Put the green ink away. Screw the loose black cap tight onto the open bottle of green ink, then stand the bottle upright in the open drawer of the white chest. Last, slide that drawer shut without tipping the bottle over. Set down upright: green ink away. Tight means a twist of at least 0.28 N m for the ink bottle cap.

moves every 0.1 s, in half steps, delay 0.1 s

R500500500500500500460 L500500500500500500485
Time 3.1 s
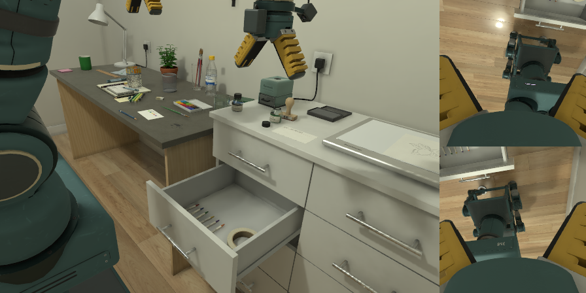C526 R522527384500600500567500426087e476454317 L445506466500600500567500426087e373453422

R503504512504498499460 L506506498501502497500
R507510529507496495460 L514516497503504490500
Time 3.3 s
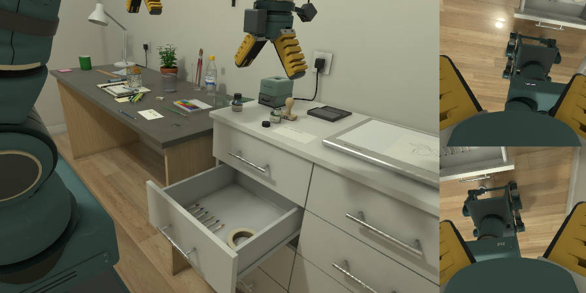C526 R522527384500600500567500426087e476454317 L445506466500600500567500426087e373453422

R513520555513492490500 L528532494505508481500
R518526579520490486460 L539546491509510473500
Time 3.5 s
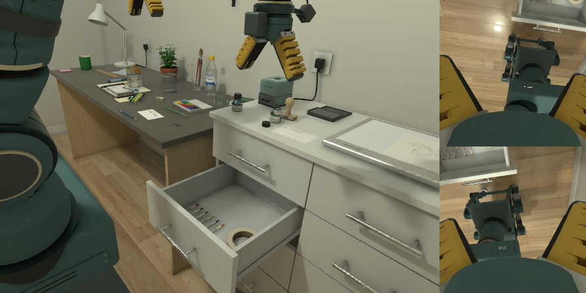C526 R523529388502600503568501427076e477455319 L447509466504600501566498425081e373452422

R521532597525488482478 L549556487511514468500
R523532603524486480500 L551558487512514465500
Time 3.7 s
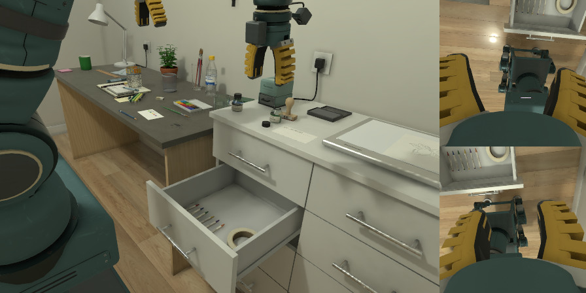C526 R525532397507599511571503430049e479456322 L452514465514599504562494422073e372452422

R524534605527486481500 L552558486512514465500
R524534606529486480500 L553558488512514465500
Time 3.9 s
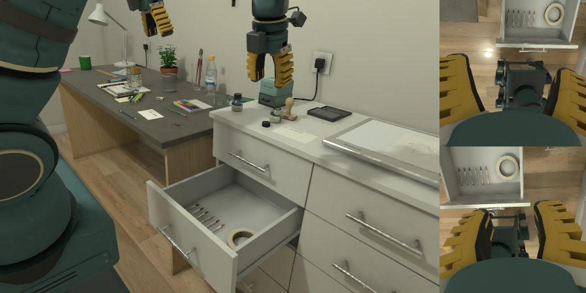C526 R527535408513597520575503434044e482458327 L457520463526596507557490418073e372452422

R524534605529486480500 L553560488512516465500
R523534607526486479500 L552560486511516463500
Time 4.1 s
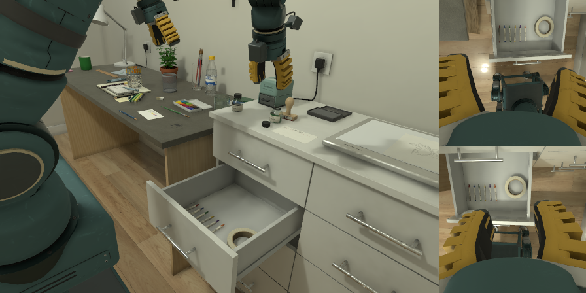C526 R529539418518594530578505438044e485460332 L462526462538592510552488415073e372452422

R524534605526486479500 L552560486511516463500
R524534605529486480500 L552560486510514464500
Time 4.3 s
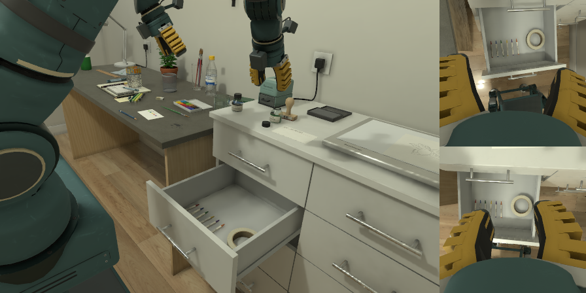C526 R531541426522590537581504441044e487463339 L466531461547588510546486413073e373453424

R526534604529486480500 L552560486510514466500
R524534606529486480500 L553560488512514465500
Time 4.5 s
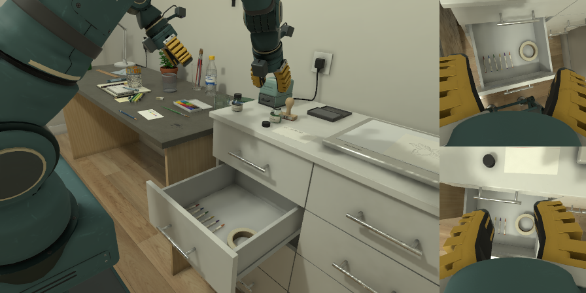C526 R534546440526583549585504447044e490467345 L473538459561579511538483409073e376454427

R523538603527486481500 L553560488512514465500
R524544600528486478500 L553560488511514463500
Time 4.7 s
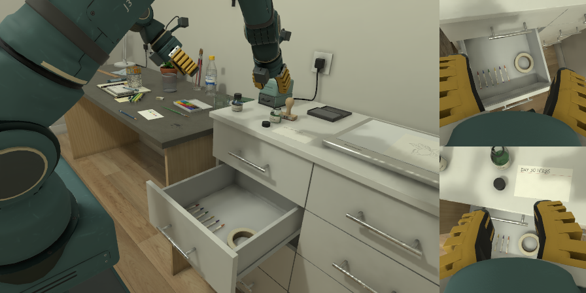C526 R537549450529577557587503452044e492472352 L478544458570571511532483407073e379458433

R526552593523488482500 L552560486511516463500
R523560581515492488500 L549556489510514466500
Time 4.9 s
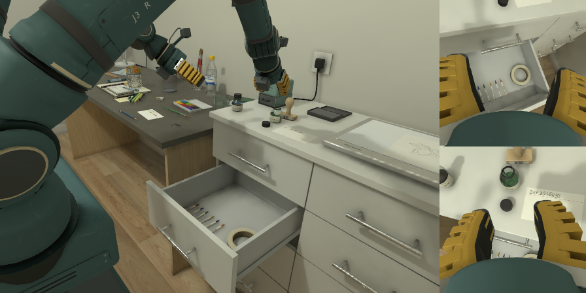C526 R539554460531569565590501456044e493477360 L484551457579561510525483405073e381464442

R520560561509496494500 L542546488510512470500
R514550542 L532534489506510478500
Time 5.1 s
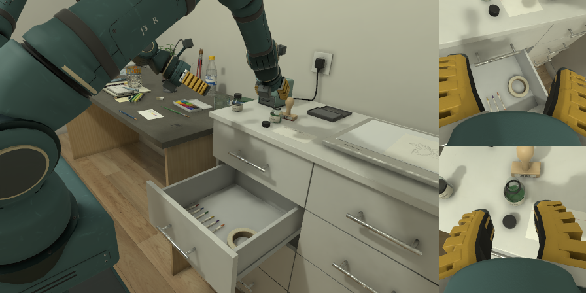C526 R541560468532565569591500458044e494484367 L489556455585552508518484403073e383473452

R510530520 L517518493503506486500
L506506498
